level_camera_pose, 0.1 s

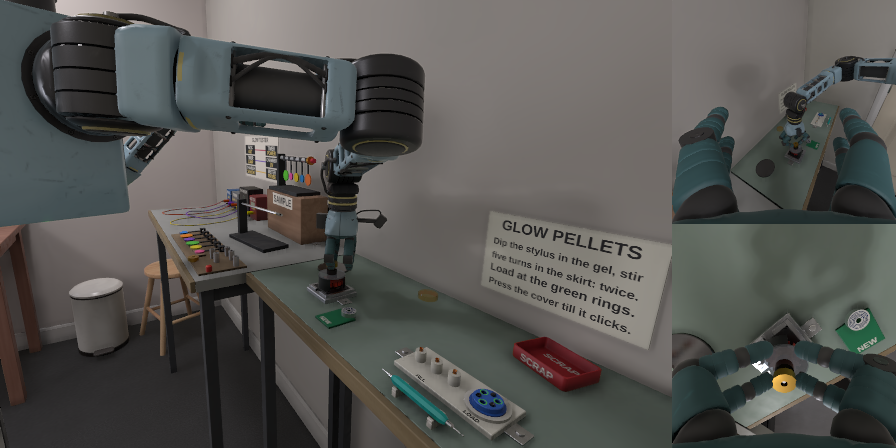R 16 262 699, 0 100 0, -12 0 -99, 18, tips 19 -17 109, 19 17 109, -19 18 110, -19 -18 110. L -223 -65 863, 88 13 -45, -46 4 -89, 112, tips 19 66 131, 19 -66 131, -19 -66 131, -19 66 131. Base. Camera 316, 0 22 97, 100 -2 0
R504566425500600500488500401018t500500500i500500500m500500500r500500500 L444484466588513455454504411112t500500500i500500500m500500500r500500500 B500500500

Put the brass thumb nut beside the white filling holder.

R504566427500600500544500410018i500500501m500497498r500504498
